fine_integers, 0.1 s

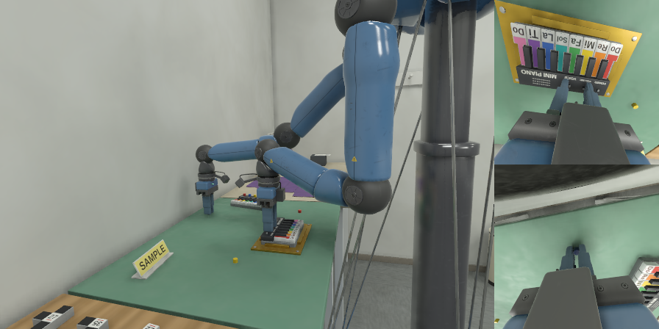R 637 -137 817, 1 1 -100, 1 -100 -1, 12. L 335 49 845, 1 0 -100, 0 100 0, 32. Base. Camera 95 885 1161, 34 -93 -15, -94 -33 -5
63684,-13680,81655,-31362,-105,-113,1159,33466,4858,84471,53,31334,-35,3181,0,0,0

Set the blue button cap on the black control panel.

63808,-13718,82375,-31361,-106,-76,679,33379,4945,83945,53,31422,-51,4680,-9,-2,-1
